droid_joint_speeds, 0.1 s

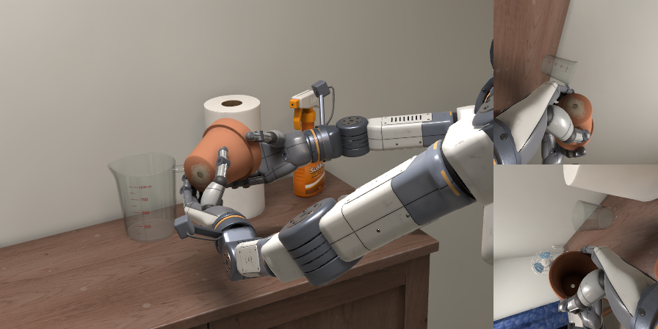R joints 4 47 -13 90 135 -21 40, 533 -234 1024, 50 82 29, 77 -27 -57, 96, tips 16 -8 123, 22 115 118, 3 109 124, -12 105 121, -28 103 103. L joints 53 -2 -94 41 62 38 150, 555 -177 1018, 17 -76 62, -77 29 57, 76, tips 16 -4 124, 21 -93 125, 4 -97 125, -13 -96 121, -27 -88 110. Torso joints 641. Camera 58 988 1534, 32 -87 -38, -94 -32 -5

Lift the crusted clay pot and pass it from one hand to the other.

[0.00, 0.00, 0.00, 0.00, 0.00, 0.00, 0.00, 0.06, 0.000, 0.000, 0.000, 0.000, 0.000, 0.000, 0.000, 0.000, 0.000, 0.000, 0.000, 0.000, 0.000, 0.000, 0.000, -0.01, 0.03, 0.00, 0.02, -0.01, 0.01, 0.00, 0.10, 0.000, 0.079, -0.010, 0.000, -0.049, -0.001, 0.000, -0.052, 0.000, 0.004, -0.041, -0.001, 0.000, -0.055, -0.022, 0.000]
